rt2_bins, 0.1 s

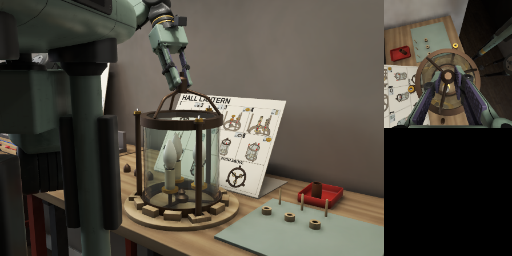R 499 -210 331, -38 -33 -87, -66 75 0, 27. Base. Camera -378 -348 367, 98 12 -18, 12 -99 0

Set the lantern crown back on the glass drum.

0 128 128 128 128 128 128 165 128 128 128
